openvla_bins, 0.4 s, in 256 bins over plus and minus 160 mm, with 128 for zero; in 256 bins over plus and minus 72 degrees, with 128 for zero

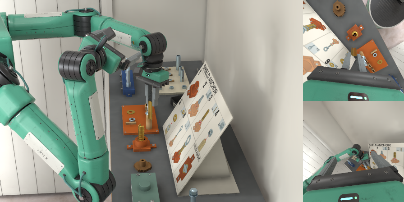R -88 -156 1401, 45 -34 83, 80 57 -20, 110. L 2 1 1747, -1 90 44, -74 -31 60, 18. Camera 951, 0 -89 -45

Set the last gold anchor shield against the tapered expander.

128 128 128 128 128 128 255 129 158 127 128 145 137 34
